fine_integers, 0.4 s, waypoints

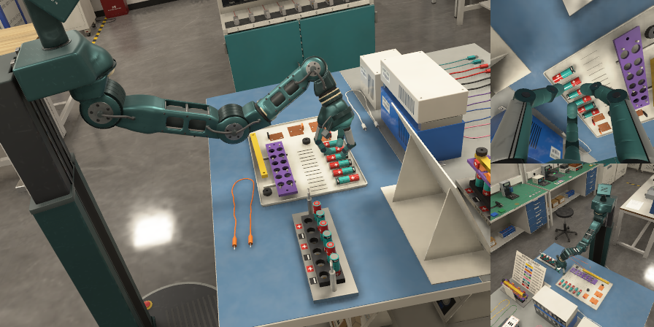R 652 -145 134, 2 9 -100, -31 95 8, 31, tips 0 -24 152, 21 12 152, -21 12 152. Base. Camera 202 -1139 880, 15 81 -57, 94 -29 -18
65177,-14473,13400,-4872,30675,1304,3105,0,-2388,15238,2063,1191,15239,-2059,1189,15224,0,0,0

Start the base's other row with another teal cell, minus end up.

65212,-14488,5259,-4871,30672,1303,3099,0,-2327,15235,1999,1152,15202,-2077,1205,15228,-2,0,-1
